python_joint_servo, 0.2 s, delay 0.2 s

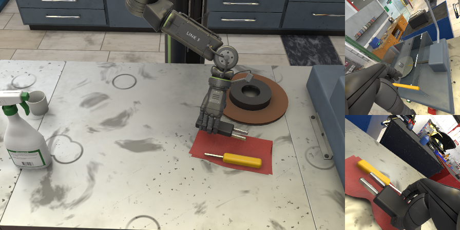R joints 52 68 -79 91 36 -69 102, 496 -486 65, -1 0 -100, 46 -89 -1, 35, tips 12 14 104, 17 62 105, 4 62 105, -10 61 102, -24 74 92. L joints 123 11 -110 87 87 -69 77, 569 -30 398, 0 0 -100, -100 0 0, 81, tips 13 10 103, 18 -89 104, 3 -90 105, -11 -90 102, -24 -88 86. Torso joints 867. Camera 939 -1079 827, -52 49 -70, 68 73 0
right.servo_j([0.916, 1.194, -1.371, 1.581, 0.626, -1.213, 1.772])
right.gripper.move(0.035)
right.move_thumb(0.012, 0.014, 0.104)
right.move_index(0.017, 0.062, 0.105)
right.move_middle(0.004, 0.062, 0.105)
right.move_ring(-0.010, 0.061, 0.102)
right.move_little(-0.024, 0.074, 0.092)
left.servo_j([2.152, 0.193, -1.923, 1.512, 1.524, -1.203, 1.339])
left.gripper.move(0.081)
left.move_thumb(0.013, 0.010, 0.103)
left.move_index(0.018, -0.089, 0.104)
left.move_middle(0.003, -0.090, 0.105)
left.move_ring(-0.011, -0.090, 0.102)
left.move_little(-0.024, -0.088, 0.086)
torso.move(0.867)

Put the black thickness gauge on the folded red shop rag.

right.servo_j([0.880, 1.048, -1.372, 1.341, 0.579, -1.096, 1.741])
right.gripper.move(0.020)
right.move_thumb(0.012, 0.039, 0.098)
right.move_index(0.018, 0.048, 0.102)
right.move_middle(0.003, 0.054, 0.103)
right.move_ring(-0.010, 0.057, 0.101)
right.move_little(-0.023, 0.074, 0.092)
left.servo_j([2.154, 0.194, -1.923, 1.515, 1.525, -1.204, 1.341])
